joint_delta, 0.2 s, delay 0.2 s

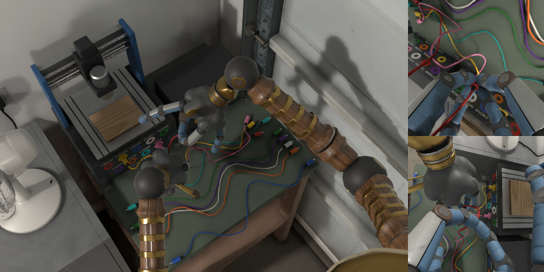R joints 40 49 -52 98 66 -93 74, 775 -148 1123, 24 53 -81, 80 -58 -15, 0, tips 0 -7 166, 116 0 177, 0 7 165, -116 0 177. L joints -1 30 -30 90 22 -81 11, 781 -107 961, 40 -41 -82, -79 29 -53, 8, tips 0 13 179, 14 0 179, 0 -15 179, -13 0 179. Torso joints 449. Base. Camera 156 168 2301, 42 -27 -87, -58 -82 -3

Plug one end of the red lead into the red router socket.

R500499500500499500499500t500510491i501500499m500485489r499500500 L501500500500500500499492t500478485i467500477m500531478r534500476 B500500500
